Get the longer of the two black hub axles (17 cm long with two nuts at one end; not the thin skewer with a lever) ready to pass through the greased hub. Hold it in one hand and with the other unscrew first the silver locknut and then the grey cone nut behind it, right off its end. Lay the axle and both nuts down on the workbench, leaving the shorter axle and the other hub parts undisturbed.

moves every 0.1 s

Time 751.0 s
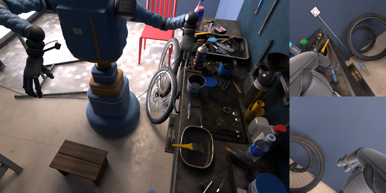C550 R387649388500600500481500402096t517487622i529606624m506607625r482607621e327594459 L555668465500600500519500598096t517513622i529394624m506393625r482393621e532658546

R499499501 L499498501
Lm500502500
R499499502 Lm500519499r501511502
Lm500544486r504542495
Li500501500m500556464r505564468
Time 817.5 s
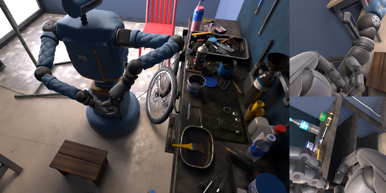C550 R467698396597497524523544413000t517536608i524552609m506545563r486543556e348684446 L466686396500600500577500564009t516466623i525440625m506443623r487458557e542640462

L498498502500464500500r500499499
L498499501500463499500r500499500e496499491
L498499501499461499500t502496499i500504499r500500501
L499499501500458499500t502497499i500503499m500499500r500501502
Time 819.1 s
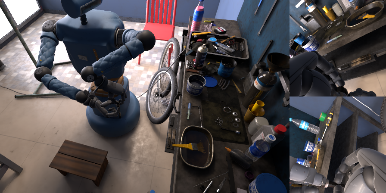C550 R467698395597497524523544413000t517536608i524552609m506545563r486543556e349683446 L465685395500600500401500483009t517467624i525439625m506442624r487459559e501617434

Lt501499500i500503499m500499500r500500503
Lt500499500i500502499r500500502
Lt500499500i500501500r500500499
Lt500500499i500499500r500500498
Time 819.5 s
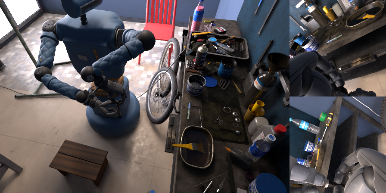C550 R467698395597497524523544413000t517536608i524552609m506545563r486543556e349683446 L465686395500600500401500484011t517467624i525439625m506441624r487459561e501617434

Lt500501500i500499500m500499500
L500498502500503500500t500502500i500498500m500498500
L499498502500523500500t500503500i500498500m500497500
L499498502500544500500t500506500i501494500m500494500r500500501
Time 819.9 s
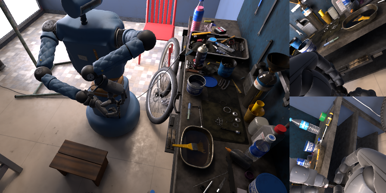C550 R467698395597496524523544413000t517536608i524552609m506545563r486543556e349683446 L465686395500600500400500499014t517469624i525436626m506440624r487459559e503617435

L499498502500552500500i501494499m500494500r500501504e529500516
L499498502500554500500i500496499m500495500r500501505
L499499502500554500500i500499499r500501505
L499499502500554500500i500501500r500500504
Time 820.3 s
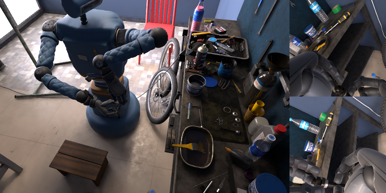C550 R467698396597497524523544413000t518536608i524552609m506545563r486543556e349683446 L465685395500600500424500565024t517473624i526431625m506434624r487460563e519620443

L499498502500553500500
L500498503500551500500i500501500
L500499502500547500500
L500498501500544500500
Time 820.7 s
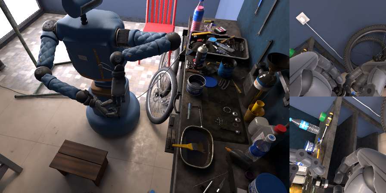C550 R467698396597497524523544413000t518536608i524552609m506545563r486543556e349683446 L465686396500600500501500600025t517474624i525433625m506433624r487460566e536634456

L500498501500541500500
L500499502500539500500
L500499502499538500500
L501499501500538500500
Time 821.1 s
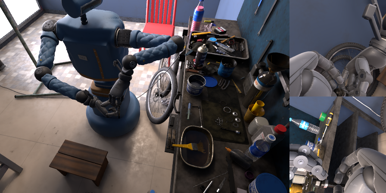C550 R467698396597497524523544413000t518536608i524552609m506545563r486543556e349683446 L465686396500600500558500581024t517474624i525433624m506433624r487460566e542642462

L501498501500537500500
L500498501499537500500e495505488
L500498501499540499500e492507482
L500499501500543499500
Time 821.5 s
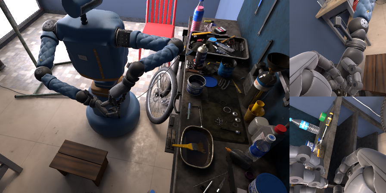C550 R467698396597497524523544413000t518536608i524552609m506545563r486543556e349683445 L466685396500600500593500536024t517474624i525433624m506433624r487460566e541645458

L499499501500546500500
L499498502500550500500
L500499502500553499500
L499499501500554500500
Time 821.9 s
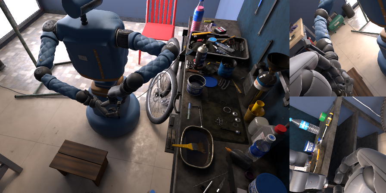C550 R467698395597497524523544413000t518536608i524552609m506545563r486543556e348683445 L466686396500600500593500463024t517474624i525433624m506433624r487460566e531644445

L499499500500554500500e461496465
L499499500500554499500
L499498501499553499500
L499499501499549499500e466493479
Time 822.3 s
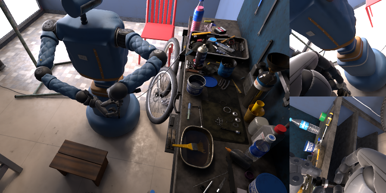C550 R467698396597497524523544413000t518536608i524552609m506545563r486543556e349683446 L466686395499600500545501411024t517474624i525433624m506433624r487460566e515643432

L500499501499544498500e470475488
L500498501499545498500e470463493
L499497501500550499500e469464497
L499498501500541500500e478475499
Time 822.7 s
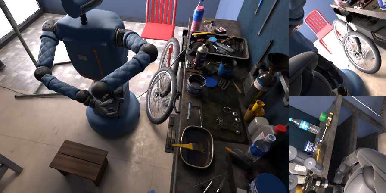C550 R467698396597497524523544413000t518536608i524552609m506545563r486543556e349683446 L466686395500600500466500406024t517474624i525433624m506433624r487460566e503630429

L499498501500519500500
hold
L500499501
L499499501500500500500
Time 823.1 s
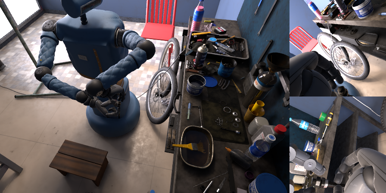C550 R467698395597497524523544413000t518536608i524552609m506545563r486543556e349683446 L466685395500600500450500413024t517474624i525433624m506433624r487460566e501627429

hold
hold
Lt500495500i500504500m500504500
L499499502499500500500
Lt500495500i500504500m500504500
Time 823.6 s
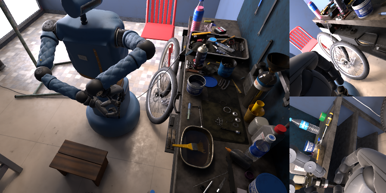C550 R467698395597497524523544413000t518536608i524552609m506545563r486543556e349683446 L466686395500600500450500413019t517471624i525435625m506436624r487460566e501627429

L499498502500496500500t500496500i500505500m500504500
L500498502500477500500t500497499i500501500m500501500
L500499502500457500500t501488496i500505498m500505498r500500498e508504502
L501499502500447500500t500499500i500501500m500500501r500500501
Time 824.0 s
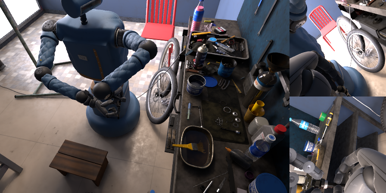C550 R467698395597497524523544413000t518536608i524552609m506545563r486543556e349683446 L466686395500600500482500402012t517467623i525438624m506439624r487460566e504628430

L500498502499446500500t501493498i500504499m500503499r500500499
L500498502499446501500t502487496i499508498m500505498r500500497e533514513
L499498502500446501500t503482494i499509497m500507497r500500497e538517519
L499498503500446501500t502485495m500504498r500500497e540520523
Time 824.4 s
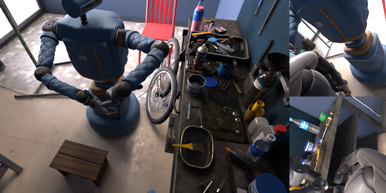C550 R467698395597497524523544413000t517536608i524552609m506545563r486543556e349683446 L466686395501600500569499427005t516464622i525439624m506445622r487460563e518633437

L499498503500446500500t503488496r500500497
L499498503500446501500t503490497i499508498m500499500
L498497503499447501500t503492498i499507498m500499501r500500497
L498498503499451500500t503493498i499506498m500498501r500500497e525506531
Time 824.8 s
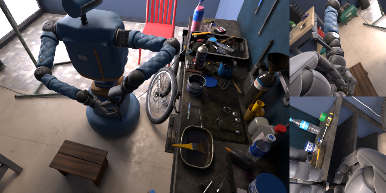C550 R467698396597497524523544413000t516536608i524552609m506545563r486543556e349683446 L466686396501600500600499491006t515464623i525438625m506445622r487460561e535638451

L498498502499456500500t503494498
L498498502499459501500t503495499i500505499m500498501r500499498
L498498502499462501500t503496499
L498498502499464500500r500499499
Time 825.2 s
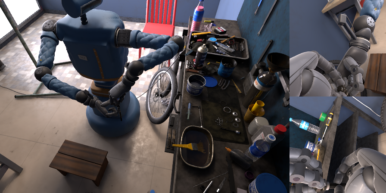C550 R467698396597497524523544413000t516536607i524552609m506545563r486543556e349683446 L466686396500600500582500558008t517466623i525439625m506443623r487459558e541641461

L498498502499464499500t502495499r500499499
L498498502499464499500t501496499i500504499m500499501e499500498
L498498502499463500500r500499500e496501492
L498498501500461500500t501496499i500503499r500500501
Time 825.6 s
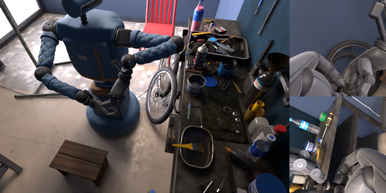C550 R467698395597496524523544413000t516537607i524552609m506545563r486543556e348684446 L465686396499600500538500593009t516466623i525439625m506442624r486458557e542642462

L498498501500458499500t502497499m500499500r500500502
L498498501499455499500t502498499i500502499r500501503
L498498500499452499500t502498500m500499500
L498498500499450499500t501496499i500503499
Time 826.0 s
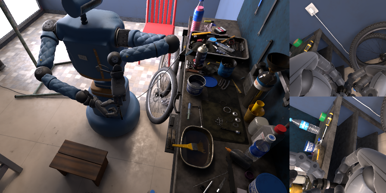C550 R467698395597496524523544413000t516537607i524552609m506545563r486543556e349684446 L465686396499600500469499595010t517467623i525439624m506441624r487459560e533634451

L498497500499448499500t501493498i500505499m500501499
L499498500500446499500t501492498m500502499r500499498e454480467
L499498500500446499500e452477473
L499497501500446498500r500499497e453475480
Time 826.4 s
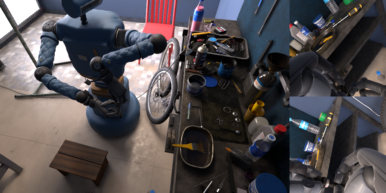C550 R467698395597496524523544413000t517536608i524552609m506545563r486543556e349684446 L465686395499600500409499542008t516464623i525438625m506443623r487458558e515624438

L499497501500446499500i499507498e457479485
L499498501500450499500t502496499i499506498e463485489
L500498501500469499500t502497499i500505498
L500498501500489499500m500499501
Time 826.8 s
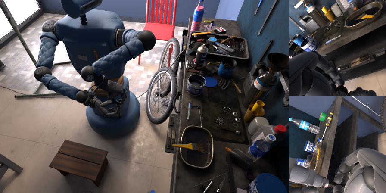C550 R467698395597496524523544413000t518536608i524552609m506545563r486543556e349683445 L465686395500600500401500485008t517465623i525438625m506443623r486457557e501618434

Lt501497500r500500501
L499498501t501496499
Lt501497499i500504499
Lt500499500i500501500
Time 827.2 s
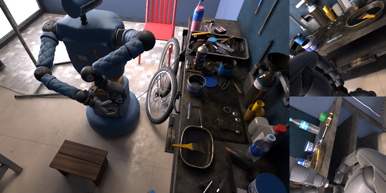C550 R467698395597497524523544413000t518536608i524552609m506545563r486543556e349683445 L465685395500600500401500484009t517465623i525438625m506442624r486457558e501618434

Lt500501500i500499500r500500499
Li500499500m500499500
L499498502499504500500t500502500i500498500m500498500
L499498502500523500500t500503500i500498500m500497500e507497505
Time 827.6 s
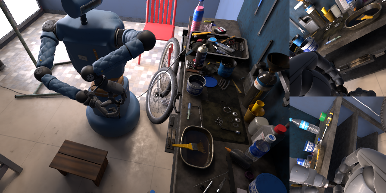C550 R467698395597497524523544413000t518536608i524552609m506545563r486543556e349683445 L465686395500600499401500486011t517466623i525436625m506441624r486457557e501618434

L499498502500544500500t500505500i500495500m500494500r500501501
L499498502500553500500t500505500m500494500r500501505
L499498502500554500500t500504500m500495500e535506519
L498499502500554500500i500500499m500497501r500501505e541516521
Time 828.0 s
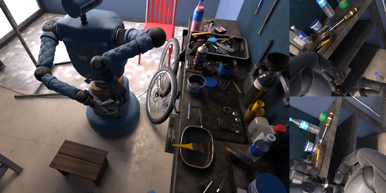C550 R467698396597497524523544413000t518536608i524552609m506545563r486543556e349683446 L465685395500600500424500565023t517472623i525432625m506434624r487459561e514618441

L498499502500554500500i500501500r500501505
L500498502500552500500t500501500r500501505
L500497502499551500500
L500498502499548500500
